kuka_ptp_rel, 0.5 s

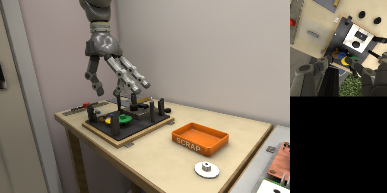R joints -33 12 -32 114 -10 66 58, 516 35 917, 0 0 -100, 20 -98 0, 38, tips 0 -33 175, 30 125 157, 0 29 178, -30 120 161. Torso joints 625. Camera 138 -383 1028, 79 56 -25, 57 -82 -7

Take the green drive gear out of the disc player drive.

PTP_REL {A1 2.50, A2 -0.66, A3 -7.40, A4 5.99, A5 3.52, A6 -5.19, A7 26.39}
GRIP(37.2)
SET_thumb({thumb_x 0.0, thumb_y -0.4, thumb_z 1.1})
SET_index({index_x 0.0, index_y 2.2, index_z -2.4})
SET_middle({middle_x 0.0, middle_y 3.3, middle_z 1.1})
SET_ring({ring_x 0.0, ring_y 0.2, ring_z -0.2})
